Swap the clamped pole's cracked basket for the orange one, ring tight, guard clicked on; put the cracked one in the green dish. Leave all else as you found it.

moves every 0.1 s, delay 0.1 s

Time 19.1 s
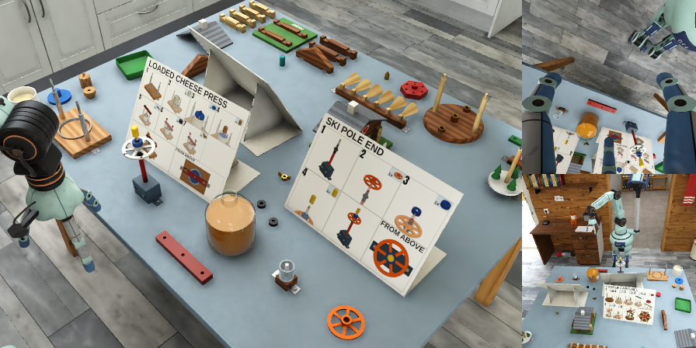C544 R410695412501600501439500579142t500418647i571541647m429541647e326612414

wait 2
B502503500
B504506499
B506509499
B508512498
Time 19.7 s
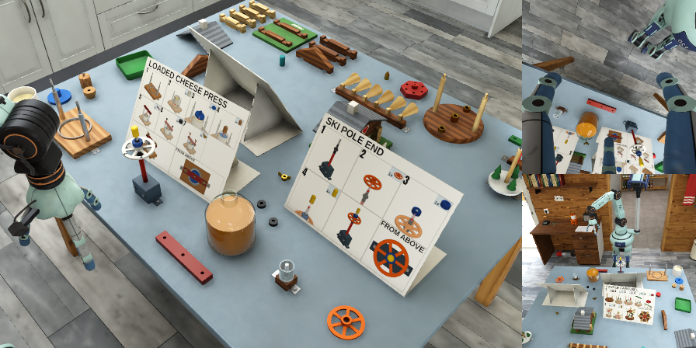C544 R410695413501600501439500580142t500418647i571541647m429541647e326612416

B510515498
B512518498
B514520497
B515522497
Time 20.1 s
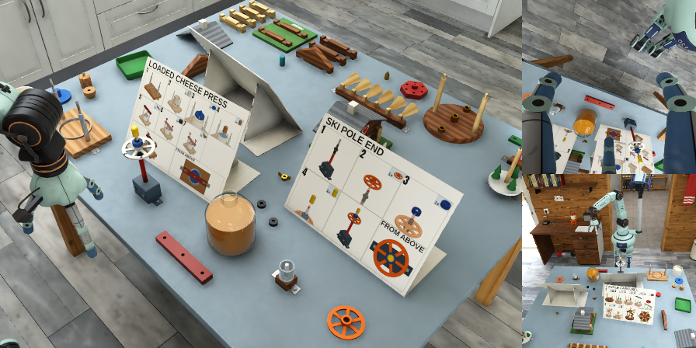C544 R410695421501600501440500580142t500418647i571541647m429541647e326612423

B516525497
B518527496
B520529496
B521531496
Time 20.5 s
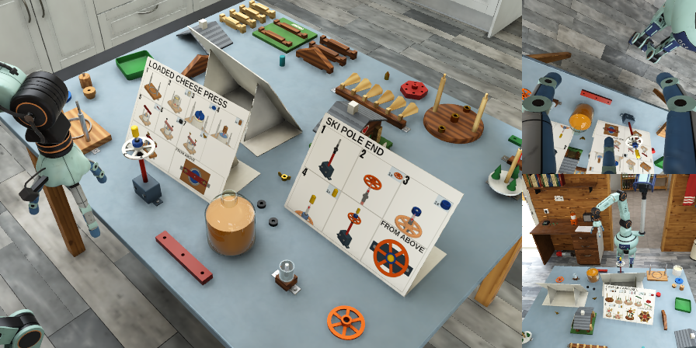C544 R409694433501600501441500581142t500418647i571541647m429541647e325612436

B522533496
B523534495
B524535495
B524537495
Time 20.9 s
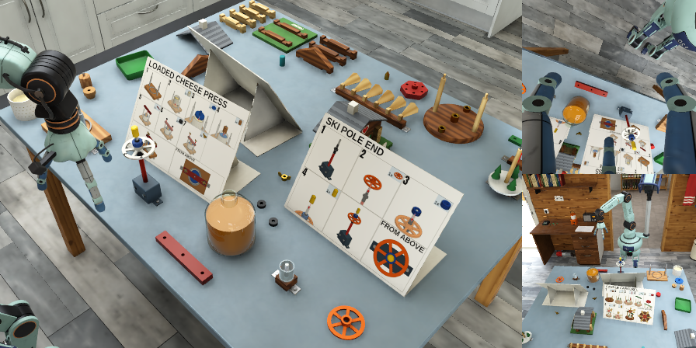C544 R408694450501600501442500581142t500418647i571541647m429541647e324612453

B525538495
B526538495
B526539495
B526539495
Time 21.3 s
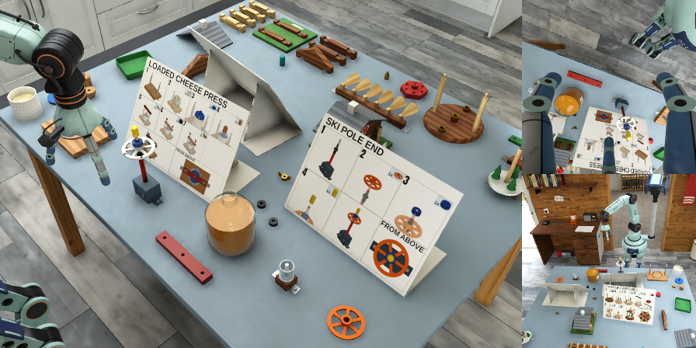C544 R407694468501600501443500582142t500418647i571541647m429541647e324612472

B526539495
B526539495
B526538495
B526538495
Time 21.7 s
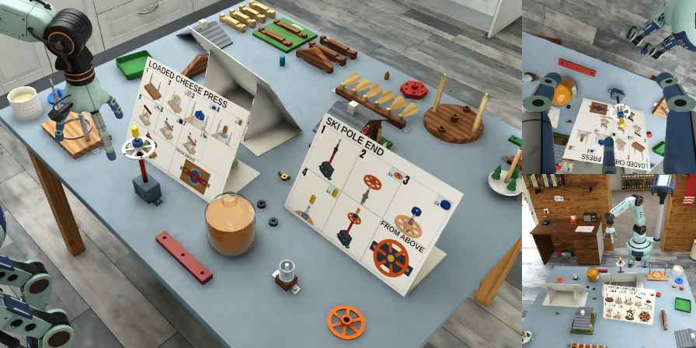C544 R407695487501600501444500583142t500418647i571541647m429541647e323612493

B525537495
B524536495
B523535495
B522533495
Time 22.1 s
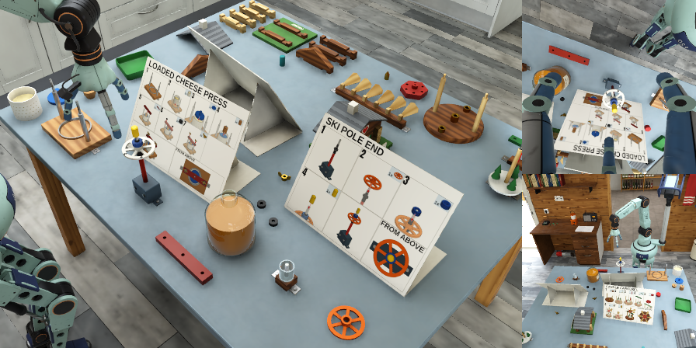C544 R407695506501600501446500584142t500418647i571541647m429541647e323612512

B522532496
B520529496
B519528496
B517525497
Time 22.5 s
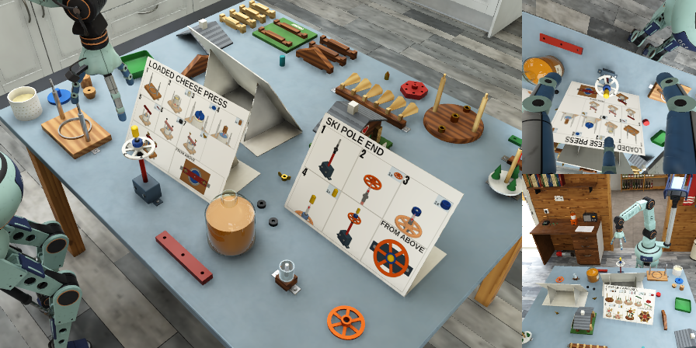C544 R407695521501600501447500585142t500418647i571541647m429541647e324612529

B515523497
B514521497
B512518497
B510515498
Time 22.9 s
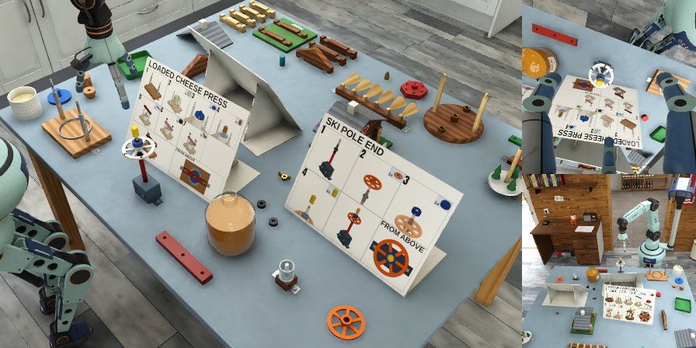C544 R407695532501600501448500585142t500418647i571541647m429541647e324612541

B508513499
B507510499
B505507499
hold
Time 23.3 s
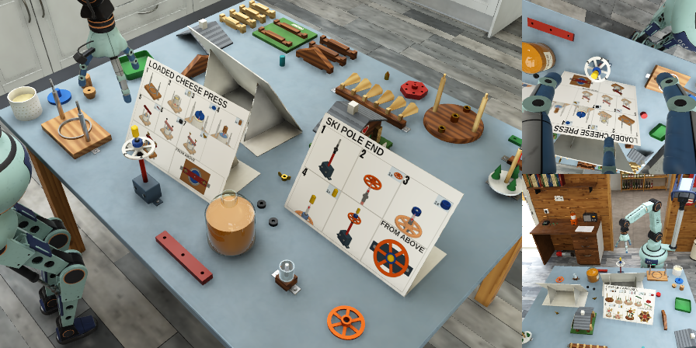C544 R407694537501600501448500585142t500418647i571541647m429541647e324612548

hold
hold
R502506497500513500500t500509500i492495500m508495500
R505511496500526500500t500512500i490494500m510494500
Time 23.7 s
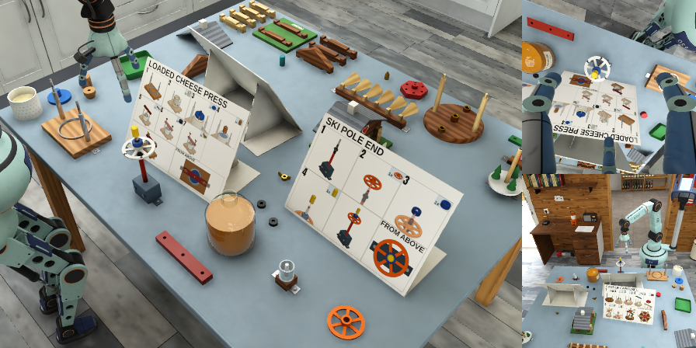C544 R407695537501600501450500587142t500418647i571541647m430541647e324612549

R506512495500534500500t500511500i490495500m510495500
R505512495500539500500t500508499i491495499m509495499
R505512495500541500500t500506500i491495500m509495500
R505511495500541500500t500505500i491494500m509494500
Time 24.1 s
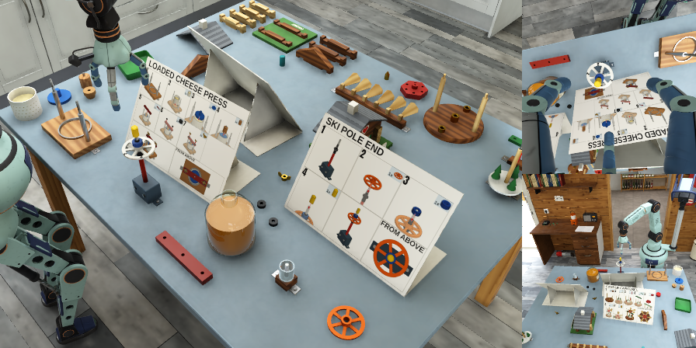C544 R410700535500600501502499600116t500433647i557533647m443533647e328613548

R505511495500541500500t500506500i490494500m510494500
R505512495500542500500t500507500i490494500m510494500
R505512495499542500500t500508500i490495500m510495500
R505512495499541500500t500508500i490494500m510494500
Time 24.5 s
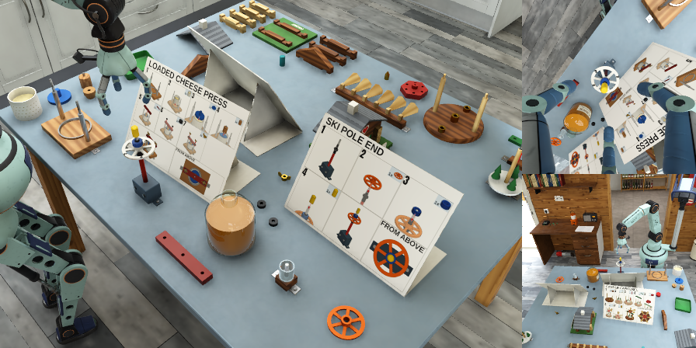C544 R412705533500600501561499579093t500441647i545526647m455526647e332614547

R505512495500541500500t500508500i490494500m510494500
R505511495500540500500t500508500i490494500m510494500
R505511495500533500500t500508500i489494500m511494500
R504510496500524499500t500511500i489494500m511494500
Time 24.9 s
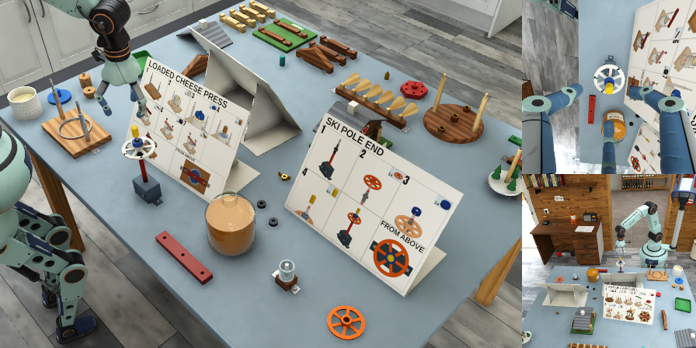C544 R414710531500600500595500530069t500451647i534519647m466519647e336616546

R502506498500513499500t500512500i495497500m505497500
Rt500512500i495497500m505497500
R500501500t500512500
Rt500505498i491495497m509495497
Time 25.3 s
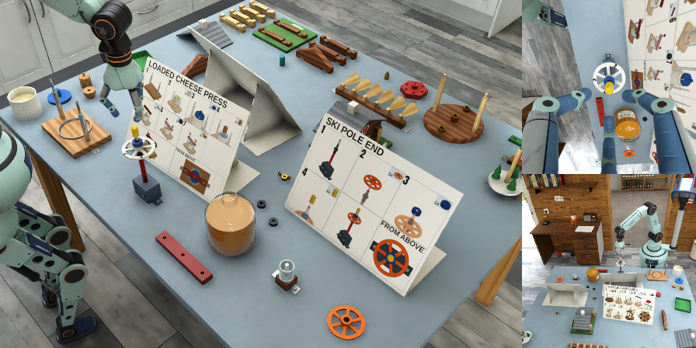C544 R415713530500600500599499514047t500465647i526515647m474515647e337616546

R500500500t500517493i477487488m523487488
Rt500505499i495497498m505497498
Rt500513497i489494495m511494495
Rt500494504i514508506m486508506
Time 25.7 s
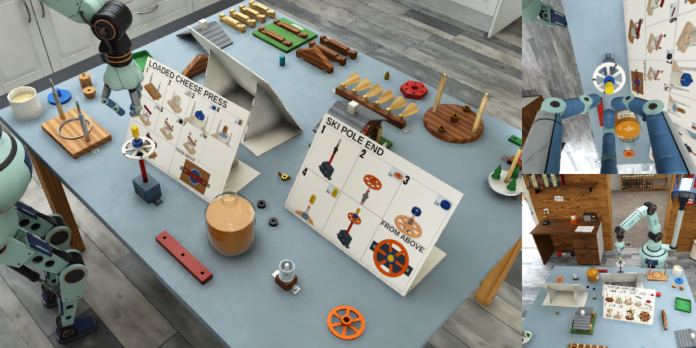C544 R415713530500600500599499514018t500477644i512507641m488507641e337616546

R500502500
R501511501
R501522501
R501527501
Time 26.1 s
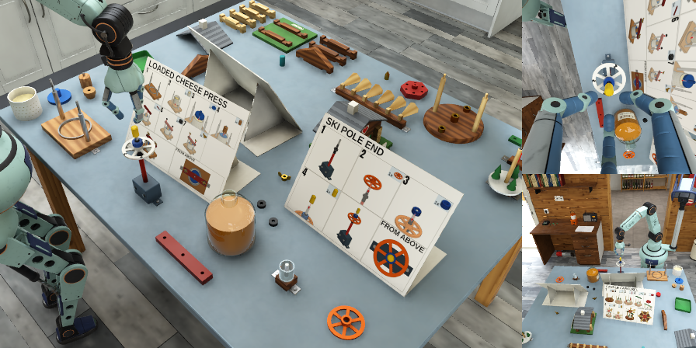C544 R415716530500600500599500514038t500472647i523513646m477513646e338617545

R501528501
R500522500
R500515500
R500508500
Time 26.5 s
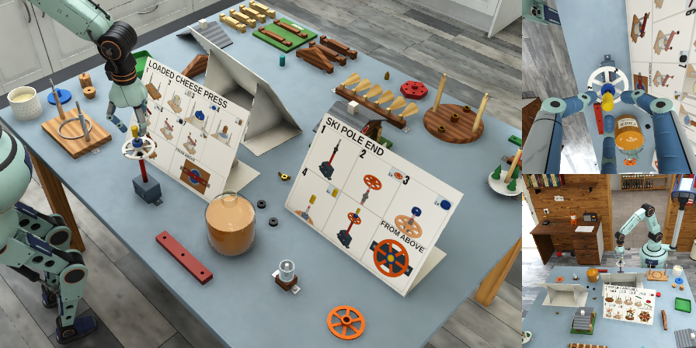C544 R416727530500600500599500514040t500472647i524514646m476514646e343619545

hold
hold
hold
Rt500512500i490494500m510494500
hold
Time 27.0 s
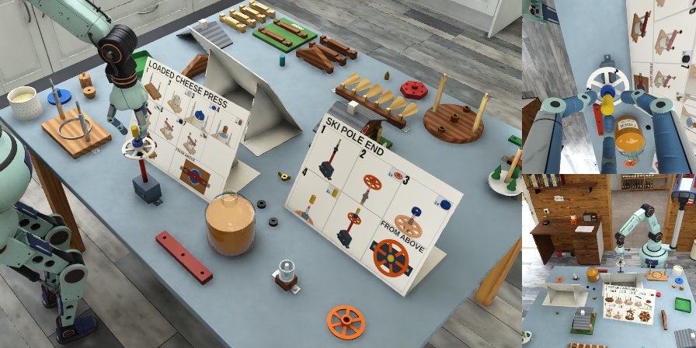C544 R416728530500600500599499514039t500472647i524514646m476514646e344620545

Rt500512500i490494500m510494500
Rt500504498i495497498m505497498
Rt500509495i489494494m511494494
R500500500t500516491i482489488m519489488
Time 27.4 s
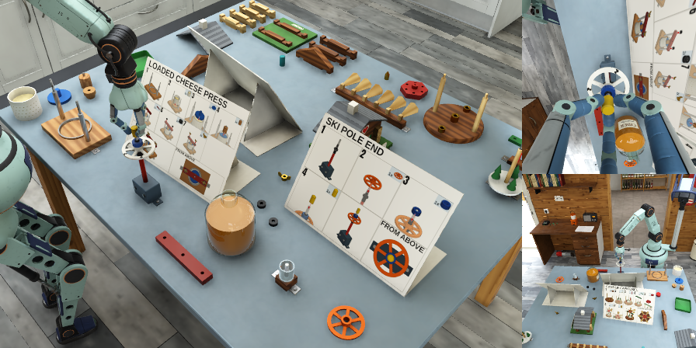C544 R415728530500600500599500514016t500483647i513508646m486508646e344620545

Rt500520489i479488485m522487484
Rt500517491i483490488m518489487
R500497500t500513494i488492493m513491492
R500493500
R500490500t500514493i487491492m514489491
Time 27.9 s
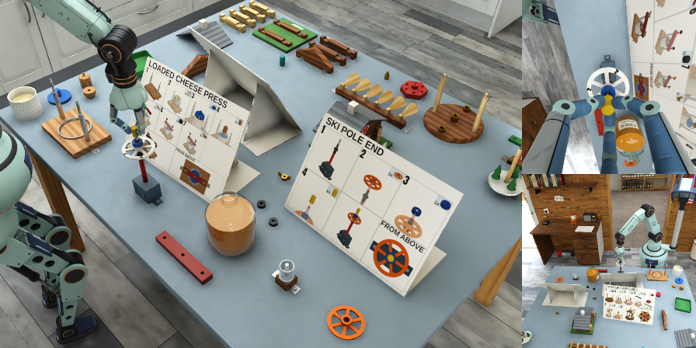C544 R415728530500600500599500514012t500485646i511507644m488508645e344620545

R500490500t500513493i488492492m513490491
R500494500
hold
hold
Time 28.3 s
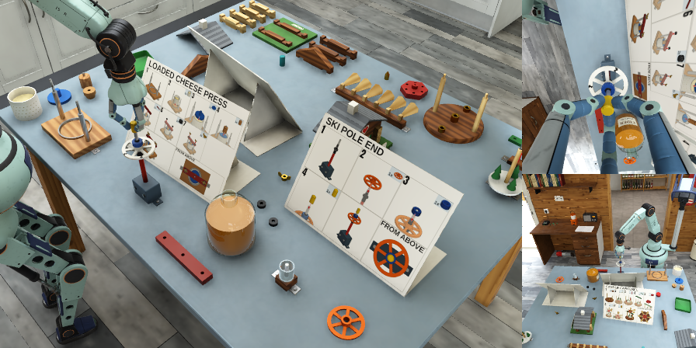C544 R415724530501600500599499514012t500485646i511506644m488508645e342619545

R500500500
Rm512489491
R500494500t500511494i490493494m510490493
R499484501500501500500t500510495i492494495m509491494
R495478505500504500500i493495496m508492495
R487479513500509500500t500510495i494495496m508493495
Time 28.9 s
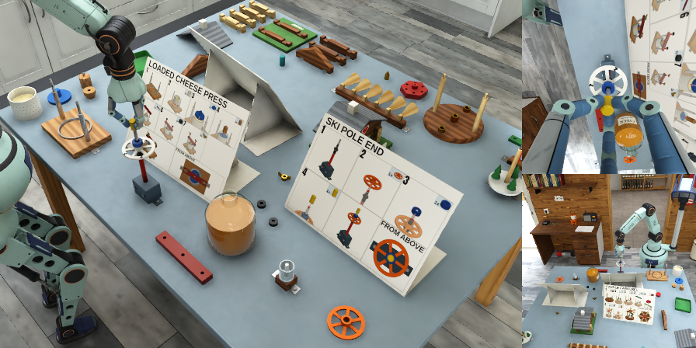C544 R415721531501600500599499514012t500484646i511506644m488507645e340618545

R478485522500517501500t500509496m507493496
R469492531500527501500i494496496
R464500536500533500500i493495496m507493495
R464505536500534500500t500510495i492494495m509492494
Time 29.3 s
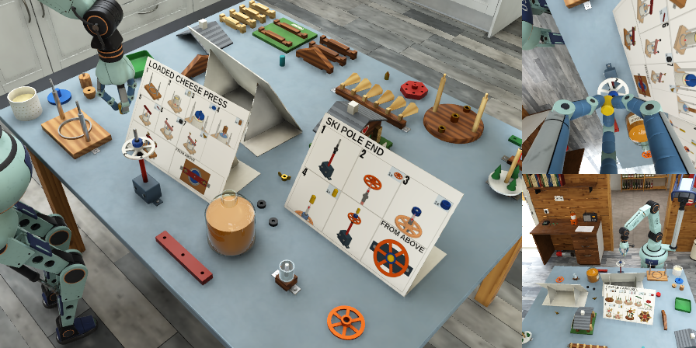C544 R406714540500600500599500488013t500484646i511506644m487507645e329613549

R467515533500534500500t500512494i491493494m511492493
R473529527500534500500i490493494
R480541521501535501500
R486548514501535500500
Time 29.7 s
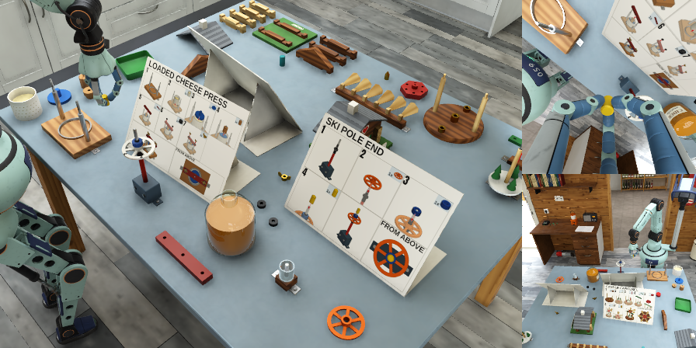C544 R391721553501600499580499440012t500484646i511506644m487507645e320611551

R492551508501535500500
R495552505501535500500
R497553503500535500500
R499553501500535499500
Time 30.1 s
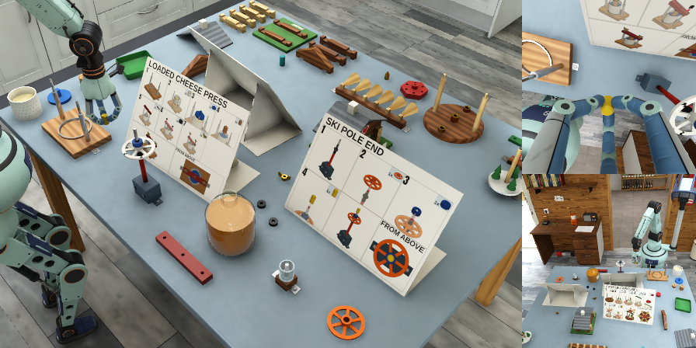C544 R387743558499600500539500408012t500484646i511506644m487507645e332615553

R500553500500533499500
R500553500500530499500
R500549500500522499500
R500544500500511499500
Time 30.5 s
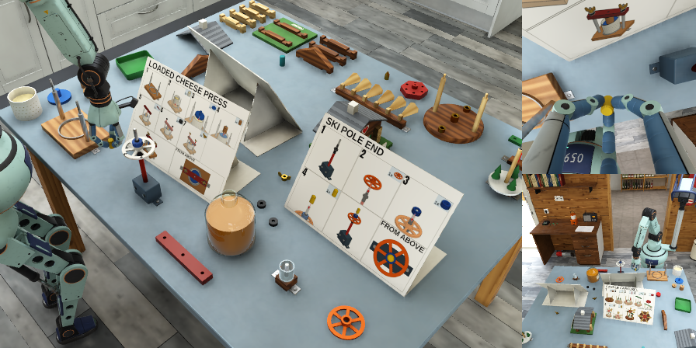C544 R387766558500600500490500401012t500484646i511506644m487507645e352625556

R500535500i491494495m510491493
R500525500501501499500
R500517500
R500511500500500500500t500510495i494495496m507492495
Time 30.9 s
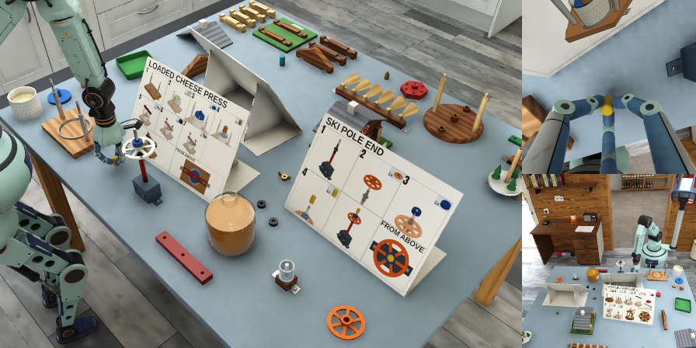C544 R387782558500600500479500402012t500484646i511506644m487507645e365636558

R500506501t500508496i496496498m505494497
hold
R500501500t500509496i494495496m507493495
Rt500510495i492493495m509492494
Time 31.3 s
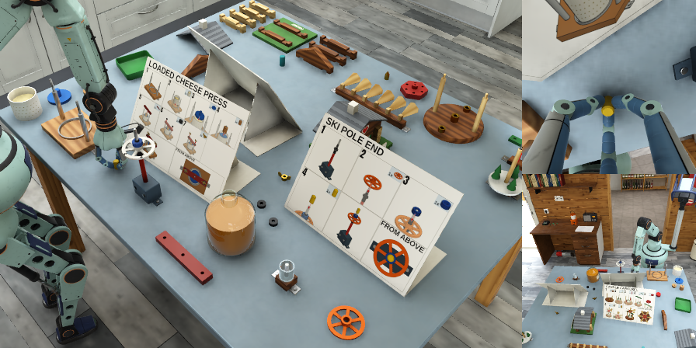C544 R387785558500600500479500402013t500485645i512506644m487507645e367639558

Rt500511495i490492494m511491493
Rt500506497i495496497m505495497
Rt500499500i500500501m500500501
R500500500t500498500i502501500m498501500
Rt500496500i504502500m496502500
R500496500t500490500i510505500m491505500
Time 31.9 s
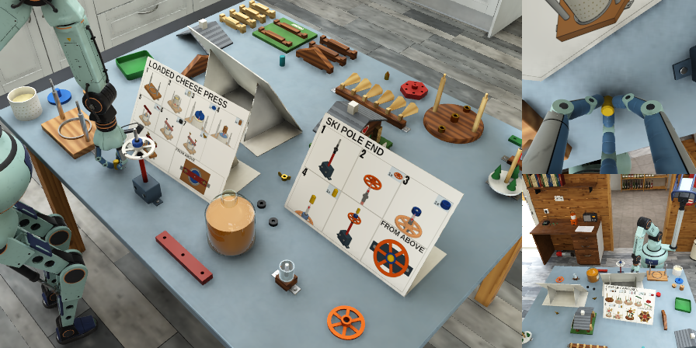C544 R387785558500600500479500402016t500483646i513507644m486508645e367639558

R500488500t500490501i511506502m491506501
R500477500
R500467500
R500458500500504500500
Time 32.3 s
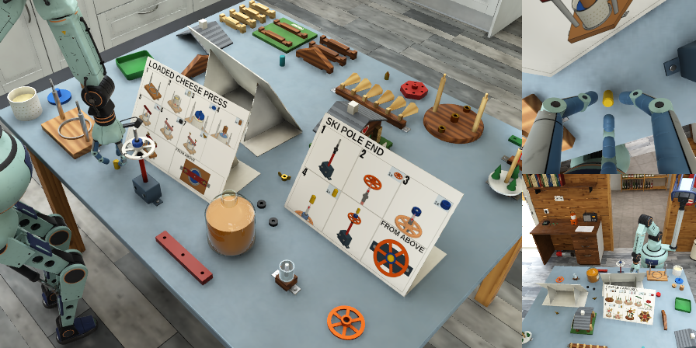C544 R387778558500600500479500402037t500473646i523513646m477513646e363634558

R500452499500511500500
R500448499499517500500m499500501
R500448500499521501500
R501448500500523501500
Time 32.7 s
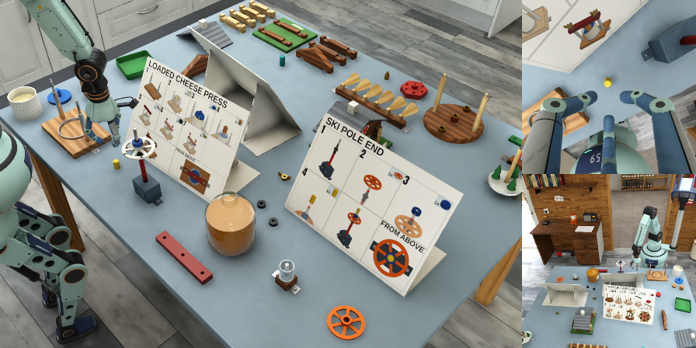C544 R387757558501600500462500408039t500472647i524513646m476514646e345621555

R502449498500523501500
R505448496500523501500
R507449493500523501500
R512452489500523500500
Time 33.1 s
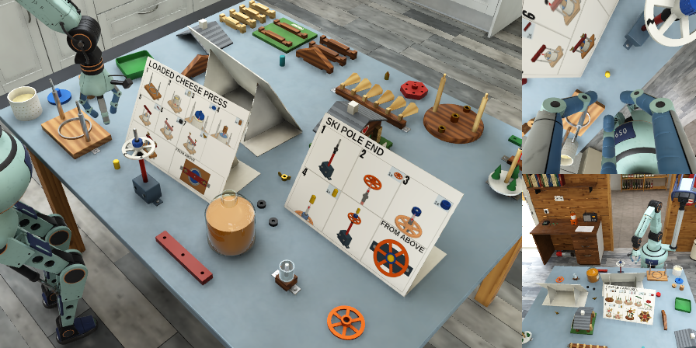C544 R388734557501600501432501426039t500472647i524513646m475514647e327613553

R518455483499523500500
R525467476499523501500
R532481469500523501500
R536492465500523501500
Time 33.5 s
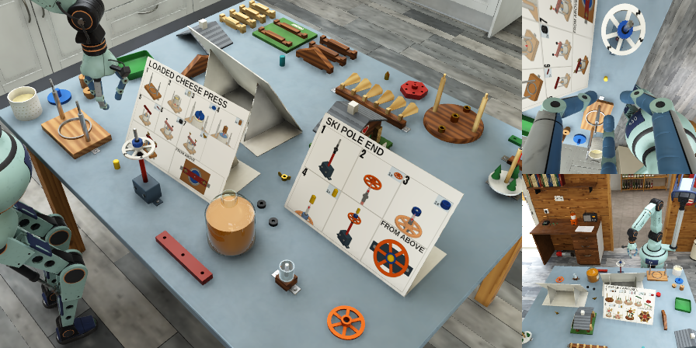C544 R397717548500600500411501454039t500472647i524513646m475514647e321611551

R537499464500523500500
R533507468499521499500
R526516474499518499500
R517524483499514500500
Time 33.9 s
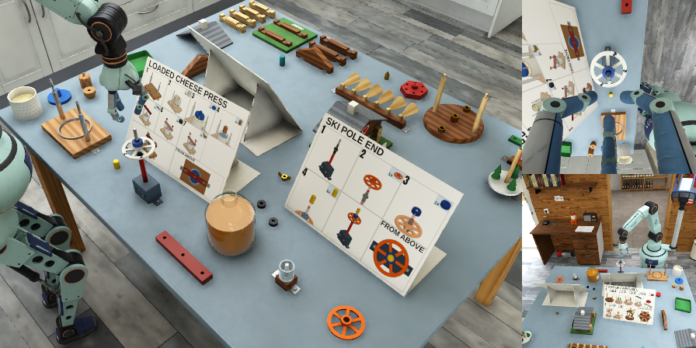C544 R412718534500600500401500485039t500472647i524513646m475514647e335615547

R509531492500510500500
R504533497500506499500
R501531499
R499525500
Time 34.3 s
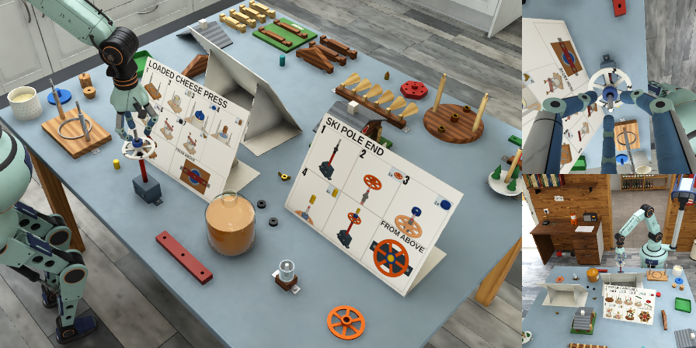C544 R416731530500600501400500499039t500472647i524513646m475514647e345620545

R499519501
R500511501
R500505500
R500501500500501500500
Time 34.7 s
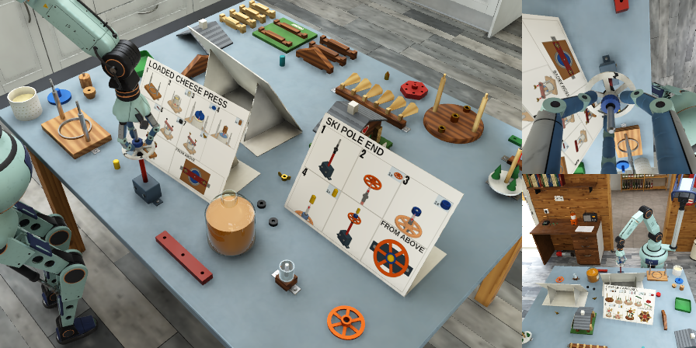C544 R416738531500600500400500499039t500472647i524513646m475514647e349622544

hold
hold
hold
R500500500500499500500t500512500i490495501m511494500
hold
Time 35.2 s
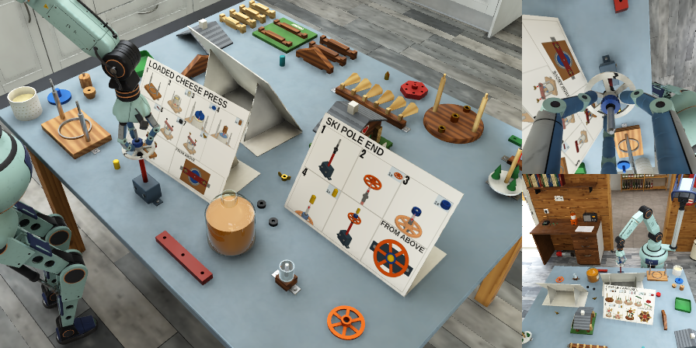C544 R416738531500600500400500499039t500472647i524513646m476514647e349623544

Rt500509500i493496500m508496500
Rt500502498i495497497m505497497
R500500500500499500500t500506496i489494493m510495494
R500500500500496500500t500509495i486492492m512493492
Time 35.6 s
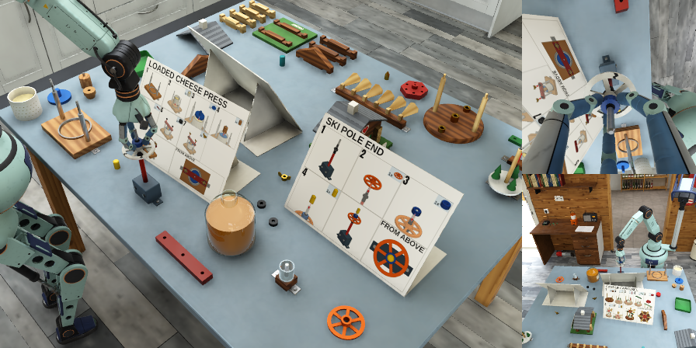C544 R415738530500600500400500498023t500481646i518510647m484509647e349623544

R500499500500485500500t500508496m511494494
R500499500500471500500i488493493
R500499500500456500500m511496494
R500499500500447500500
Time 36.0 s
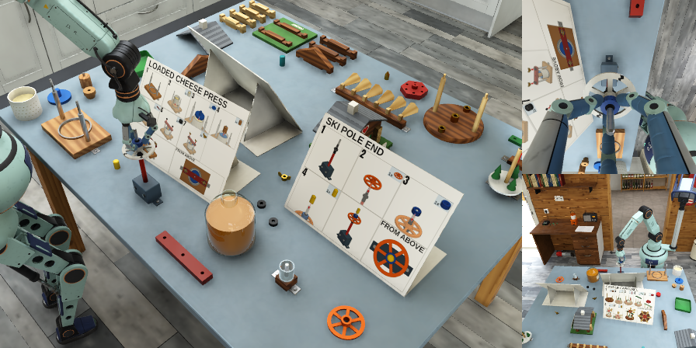C544 R415738530500600500406500467021t500482646i517511646m484508646e349623544

R500499500500443500500t500509496i487491493m514494493
R500498499501441500500t500510495i486489492m516493492
R500498499501441500500t500512494i484488490m518492490
R501499499500443500500i484488491
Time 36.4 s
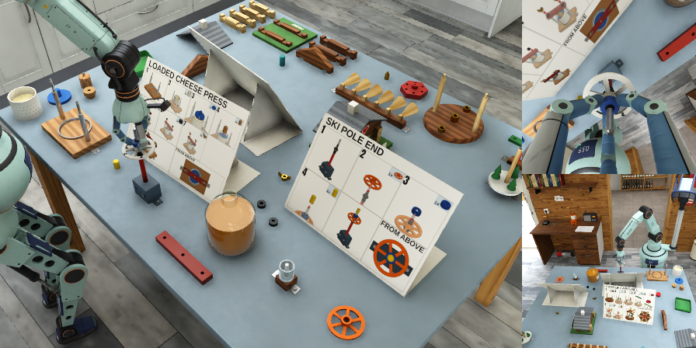C544 R415738530500600500464500407021t500482645i516510646m483508646e349622544

R501499499500442500500i485489491m518493490
R501498500501441500500
R501498500501442500500
R501499500500442500500
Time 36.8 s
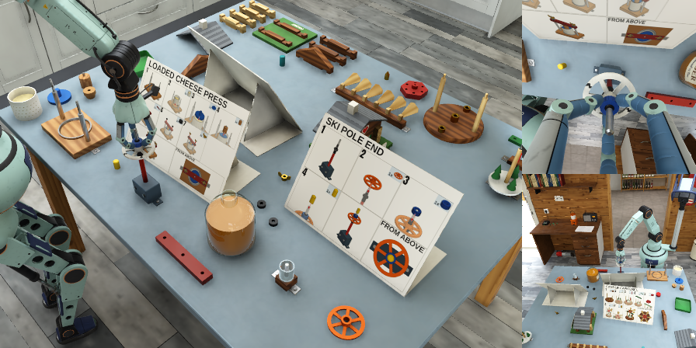C544 R415738530500600501549501413020t500482645i516510646m483508646e349622544

R501499500500442500500
R501498500500442500500
R501498500501441500500
R501499500501442500500
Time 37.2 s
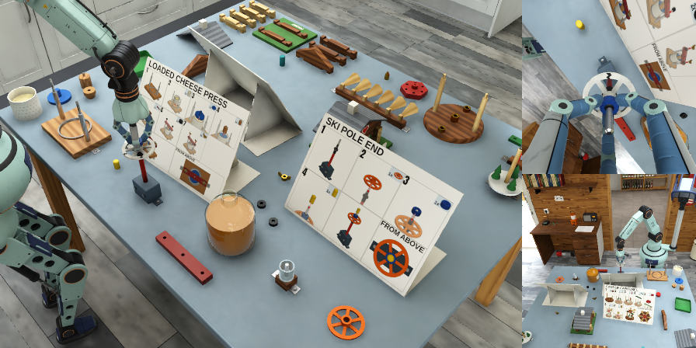C544 R415738530500600500598500482020t500482646i516509646m484508645e349622544

R501499500500442500500
R501498501500442500500
R501498501500442500500
R500499501500441500500m518494491
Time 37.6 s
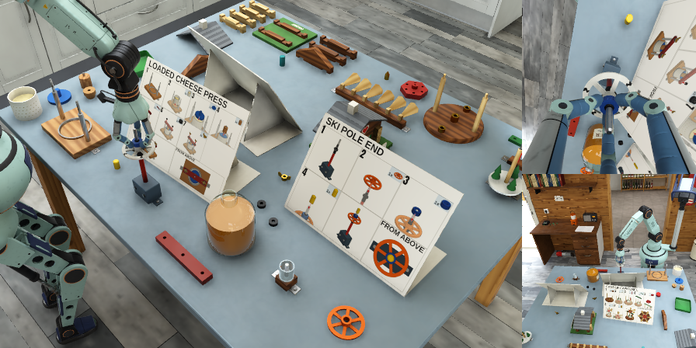C544 R415738530500600500577500564020t500482646i517509646m484508645e349622544

R500499501500442500500
R500498501501442500500
R500498501501442500500
R500499500500442500500
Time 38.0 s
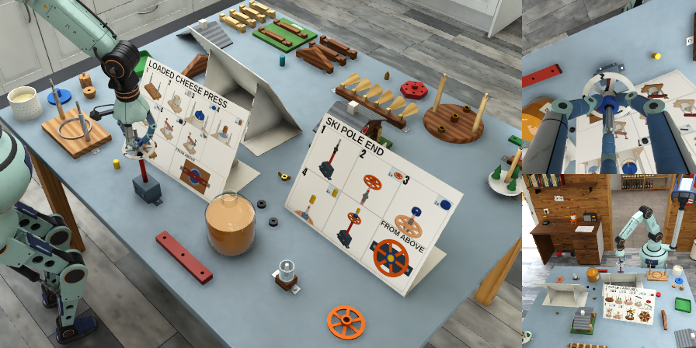C544 R415738530500600501499499600020t500482646i517509646m484508645e349622544

R500499500500442500500
R499498500500443500500
R499499500500451500500
R499499500500463500500
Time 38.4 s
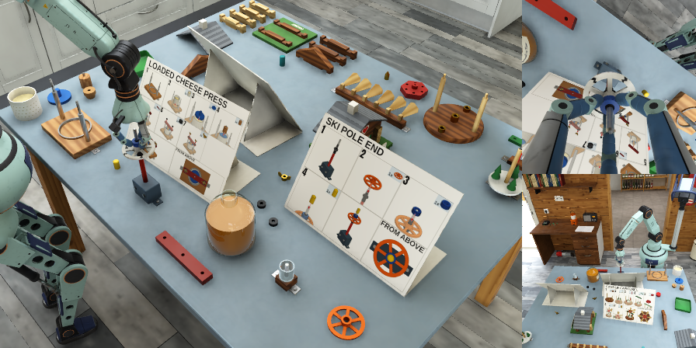C544 R415738530500600500424500565020t500482645i517509646m484509645e349622544

R499498500500479500500
R500499500500493500500
hold
Rt500510495i487491493m514494493
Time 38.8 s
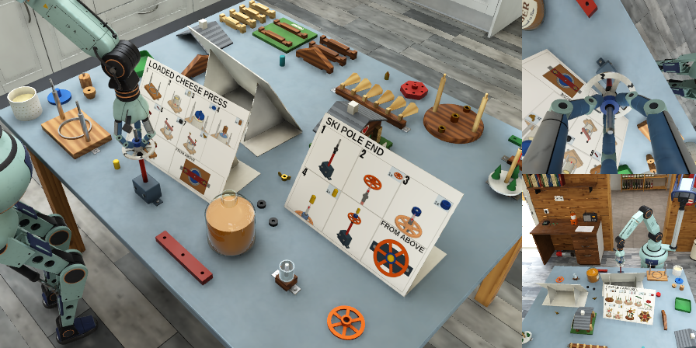C544 R415738530500600500410500543020t500482645i517509646m485509645e349622544

Rt500508496i490492495m511496495
hold
R499498500
Ri489493494
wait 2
Rt500504498i494496497m505498497
R500498500500503500500t500501500i500500501m501500500
R500498500500515500500t500498500i502501500m498501500
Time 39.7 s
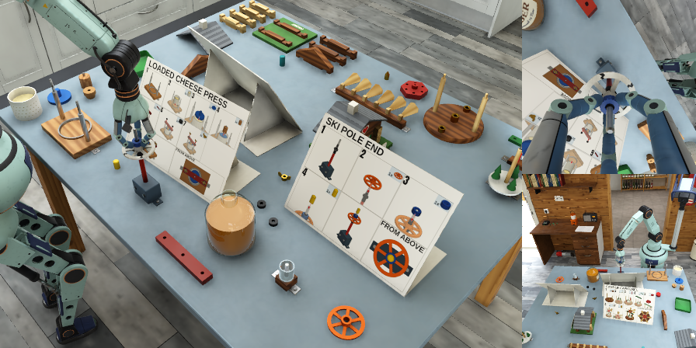C544 R415738530500600500410500544022t500481646i518509646m484509646e349622544

R499498500500529500500t500496500i504502500m497502500
R499499500500543500500t500495499m496502499
R500500500500554500500t500497500i503502500m497501500
R500501500500557500500t500498500m497502500
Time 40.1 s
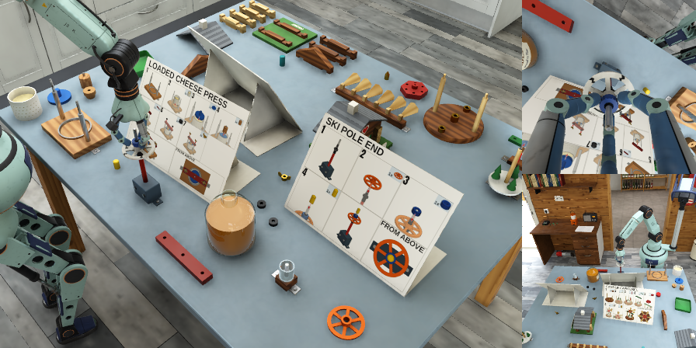C544 R415737530500600500444500583030t500477645i522511647m481511645e348622544

R500500500500558500500t500498501i501502500m498502501
R500500500500558500500m498502501
R500500500500558500500t500498501
R500500500500558500500
